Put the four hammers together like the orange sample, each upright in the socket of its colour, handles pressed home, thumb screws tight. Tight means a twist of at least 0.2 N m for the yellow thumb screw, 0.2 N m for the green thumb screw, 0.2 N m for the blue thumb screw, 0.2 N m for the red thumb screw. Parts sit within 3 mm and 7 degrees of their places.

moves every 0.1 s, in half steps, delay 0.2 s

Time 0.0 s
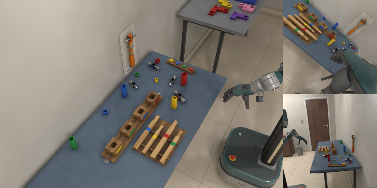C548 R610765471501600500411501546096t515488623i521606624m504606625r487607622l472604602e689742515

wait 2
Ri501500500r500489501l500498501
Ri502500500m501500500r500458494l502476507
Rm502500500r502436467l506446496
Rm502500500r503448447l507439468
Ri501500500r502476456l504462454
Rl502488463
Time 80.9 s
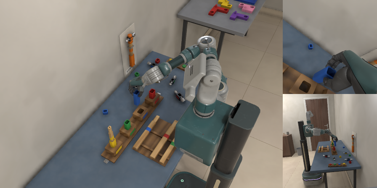C548 R481779501497600500416497554023t515529624i524566625m507566625r490543556l478542551e574719531

R508526483
R501516496
hold
R501500498
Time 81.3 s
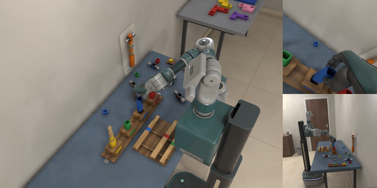C548 R483784497497600500416498554023t515529624i524566625m507566625r490543556l478542551e573722531

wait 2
R501500496
R500502494502502499500
R502504491
R502504491501500498500
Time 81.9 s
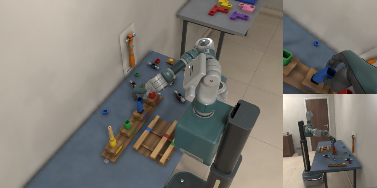C548 R484784496497600500416498554023t515529624i524566625m507566625r490543556l478542551e572722531

R502504493501500498500t503519494
R501504498
R500506500
R500506500
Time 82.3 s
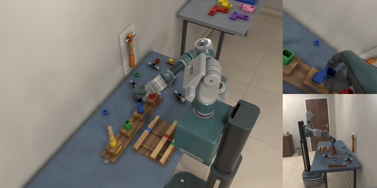C548 R484785495499600501416498555023t516529624i524566625m507566625r490543556l478542551e571723531

R500506500
R500504500
R500504500
R501504498
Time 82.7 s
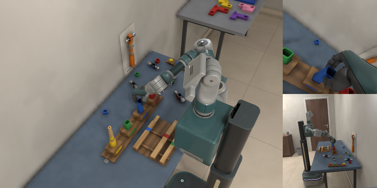C548 R484786496499600501416498555023t516528624i524566625m507566625r490543556l478542551e571723531

R501506496
R501506496
R499506496t501519494m499490496
R499508496
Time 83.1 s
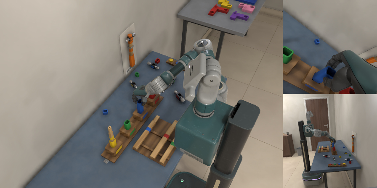C548 R484788496499600501416498555023t516528624i524566625m507566625r490543556l478542551e571724531

R501510498
R501510498
R501510498
R499510498
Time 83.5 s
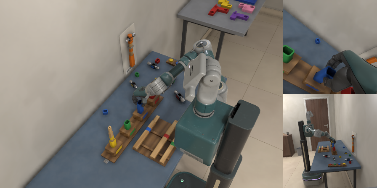C548 R484790496499600501416498555023t516528624i524566625m506566625r490543556l478542551e571725531

R499510498
R501510498
R501510498
R501512498
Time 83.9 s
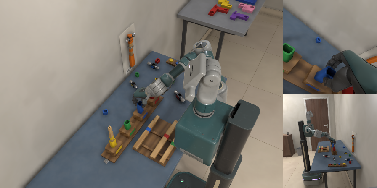C548 R484792496499600501416498555023t516528624i524566625m506566625r490543556l478542551e570726531

R499512498
R499510496
R499508496
R501510498
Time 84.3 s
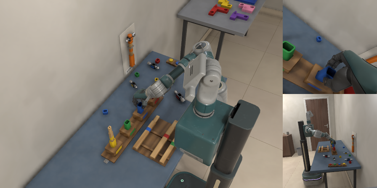C548 R484795496499600501416498555023t516528624i524566625m506566625r490543556l478542551e570727531

R501510498
R501510498
R499510498
R499510498
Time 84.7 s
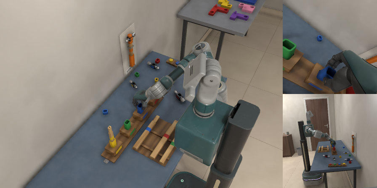C548 R484797496499600501416498555023t516528624i524566625m506566625r490543556l478542551e570728530

R501508498t500518494
R501498498
hold
hold
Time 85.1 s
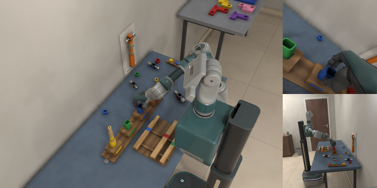C548 R484798496498600501416498555023t515528624i524566625m506566625r490543556l478542551e570729530

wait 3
Rt501512497i499494499m500494498
Rt500502500i500499500m500499500
Rt500499500i500501500m500501500
Rt500499500i500501500m500501500
Rt500498500i500502500m500502500
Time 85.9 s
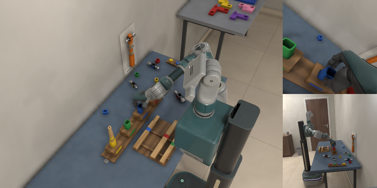C548 R484798496499600501416498555026t515526624i524567625m506567625r490543556l478542551e570729530

Rt500498500i500502500m500502500
Rt500493500i500507500m500507500r500499502l500499502
Rr500499504l500499503
Rr501497505l501498506
Rr500499506l500500504
Rl500500502
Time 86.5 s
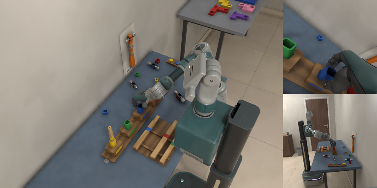C548 R484798496499600501416498555040t515520624i524574626m506574625r490541559l478541553e570729530

Rr500501503l500500502
R501494496r500500502
R501478496r500500502
R502464501500506500500l501500501
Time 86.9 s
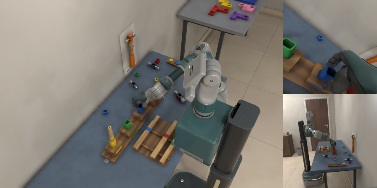C548 R484798496499600501416498555041t515519624i524575626m506575625r490541564l478540557e570729530

R506452513500520500500r500500501l501500501
R514450529500538500500i500499500l501499502
R522450550500556500500t501505499i499497499m500497499l500499501
R526460565500568500500t500501500i500498500m500499500
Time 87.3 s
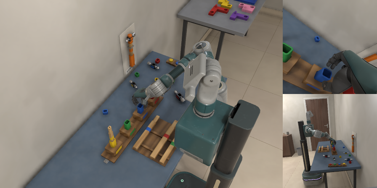C548 R485790498499600501422498563041t515519624i524575626m506575625r490540566l479540558e571725531

R528470571500572500500t500503500i500498500m500498500
R529482573499572498500t501509499i500495499m500496499r500500498l500501498
R529494573499574498500t500500501i500499500m500499500r500499500l501500500
R527504574500574500500i500501500r500500501e494498502
